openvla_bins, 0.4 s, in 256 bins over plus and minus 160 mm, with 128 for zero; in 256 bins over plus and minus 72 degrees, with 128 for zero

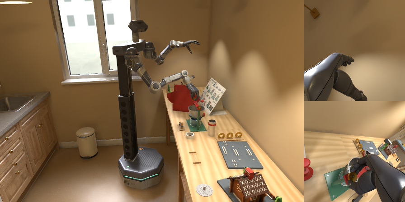R 382 -23 1967, 4 93 37, 66 26 -70, 21, tips 16 29 124, 24 64 125, 6 66 125, -10 40 59, -21 40 53. L 454 -555 2293, 79 58 19, -61 72 32, 96, tips 15 12 123, 21 -106 124, 4 -106 125, -13 -107 122, -28 -104 102. Base. Camera 942, -4 -93 -37

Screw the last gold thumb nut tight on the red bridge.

129 128 128 131 198 155 16 128 128 128 128 128 128 128 128 128 128 128 127 128 128 127 128 128 128 128 128 128 255 128 128 128 128 128 128 128 128 128 128 128 128 128 128 128 128 128 128
